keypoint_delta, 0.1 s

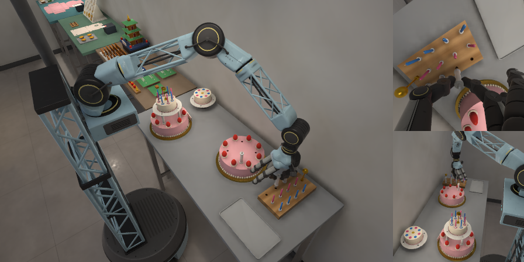R 296 958 675, -8 100 0, -100 -8 0, 9, tips 0 -17 175, 30 111 168, 0 15 177, -30 111 168. Camera 1075, -5 69 72, 100 8 0

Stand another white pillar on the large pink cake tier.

R491462526490500501508501501t500511495i500492505m500484493r500492505
